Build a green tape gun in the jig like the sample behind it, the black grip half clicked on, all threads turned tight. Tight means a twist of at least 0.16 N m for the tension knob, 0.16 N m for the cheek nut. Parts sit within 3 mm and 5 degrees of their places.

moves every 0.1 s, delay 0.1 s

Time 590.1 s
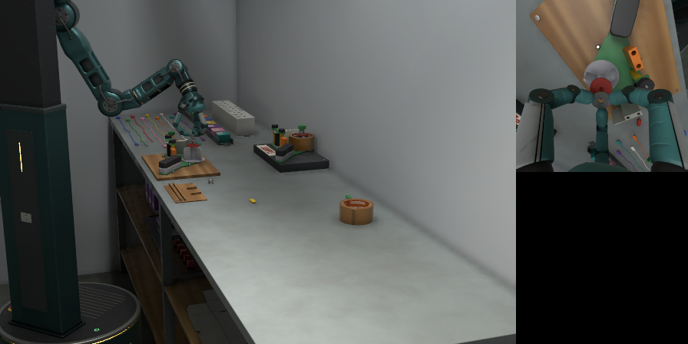C516 R440660917500600500426500568024t500478637i517510637m484509637e368631924

R500502500499500499500
R500502500499500499500
R500502500499500499500
R500503500
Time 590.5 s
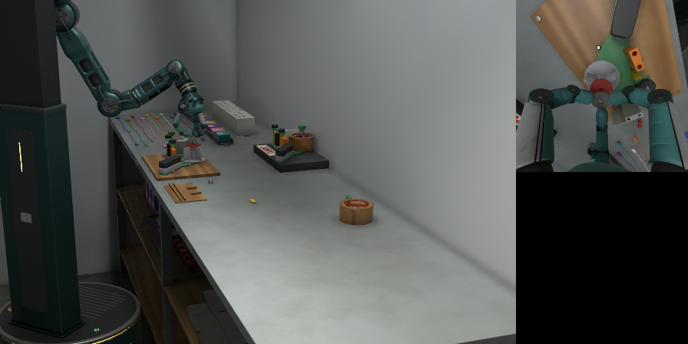C516 R440661917501600499426502568024t500478637i517510637m484509637e367631924

R499505500
R499506500
R500508500
R500511500
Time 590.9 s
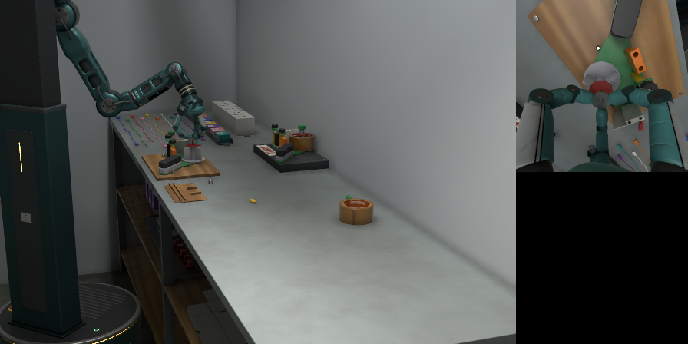C516 R440663917502600499426502568024t500478637i517510637m484509637e366632924

R500514500
R500512500
R500507500
R500503500
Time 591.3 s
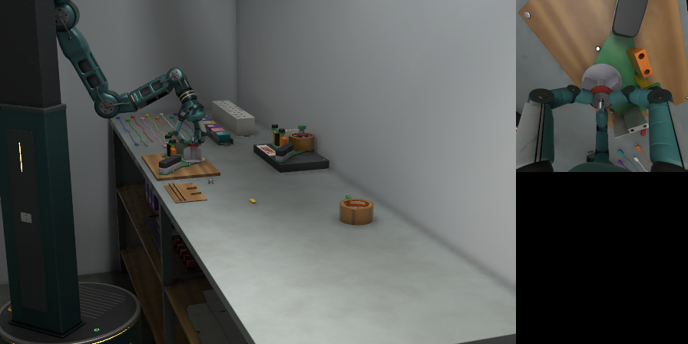C516 R440668917502600499426502568024t500478637i517510637m484509637e364632924

hold
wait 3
Rt500501499i498498498m502498498
Rt500499500i499500500m501500500
Ri501501500m499501500
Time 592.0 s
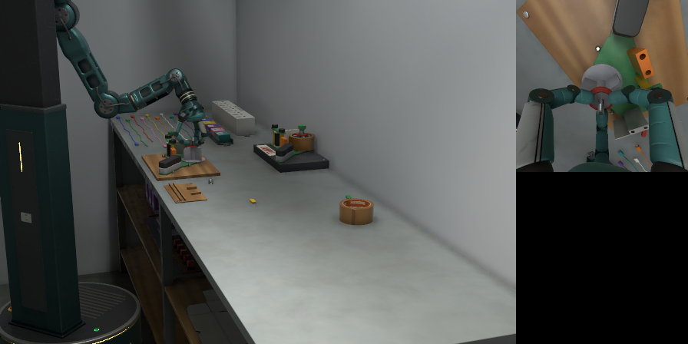C516 R440668917502600499426502568024t500478637i517510637m484509637e364632924

Rt500498500i502501500m498501500
Rt500497500i504502500m496502500
Rt500496500i505503500m494504500
hold
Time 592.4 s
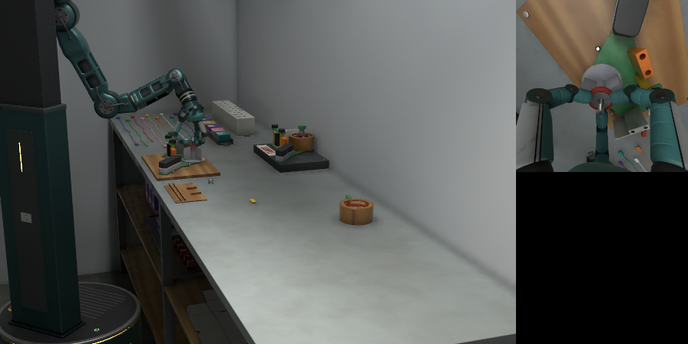C516 R440668917502600499426502568031t500475637i520512637m480511637e364632924

hold
hold
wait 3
R500494500
R500486500
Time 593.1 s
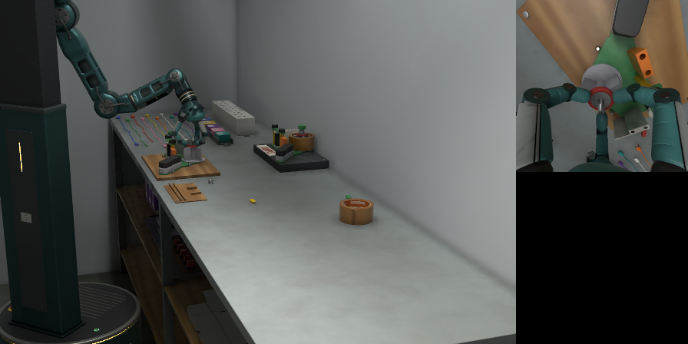C516 R440668917502600499426502568037t500473637i523513637m477513637e365632924

R500478500
R500474500
R500477500
R500483500
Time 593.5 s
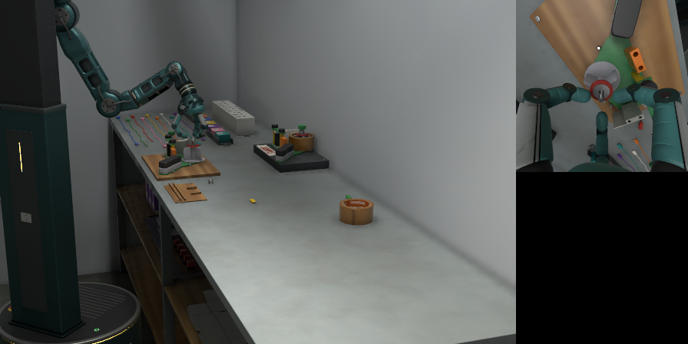C516 R441659917502600499426502568037t500473637i523513637m477513637e368631924

R499492500
R500497500
hold
hold
Rt500498502i502501502m498501502
